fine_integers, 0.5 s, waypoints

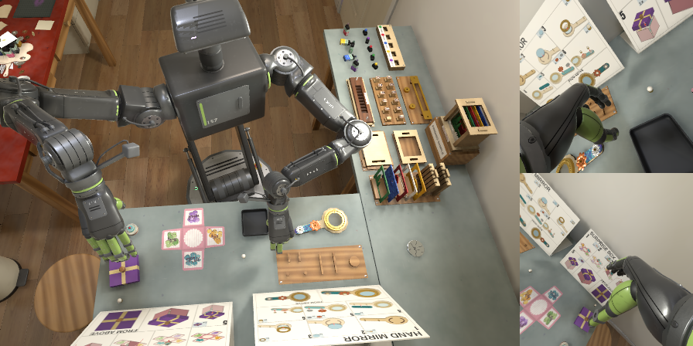R 411 -339 1221, -1 1 -100, 100 -5 -1, 96, tips 15 -12 123, 21 106 124, 4 106 125, -13 107 122, -28 104 102. L 480 12 878, 0 1 -100, -97 26 1, 48, tips 15 -15 125, 24 -76 126, 6 -79 125, -10 -40 66, -22 -39 59. Base. Camera 711 -146 1940, -40 17 -90, 38 92 1
41098,-33868,122054,-22728,-21529,42,9600,1496,-1204,12306,2111,10565,12424,395,10633,12532,-1254,10668,12163,-2815,10435,10223,48011,1210,87835,-19104,24909,131,4794,1523,-1458,12461,2353,-7570,12561,648,-7935,12542,-1005,-4025,6578,-2160,-3909,5924,0,0,0

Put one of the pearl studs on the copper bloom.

41084,-33869,122061,-22733,-21538,20,9600,1492,-1200,12307,2112,10562,12425,393,10631,12533,-1256,10666,12164,-2816,10434,10224,48043,-8835,86133,-20476,23666,70,2995,1520,-2271,12365,2353,-6734,12557,647,-6879,12543,-1019,-4018,6573,-2136,-3920,5928,-3,-6,0
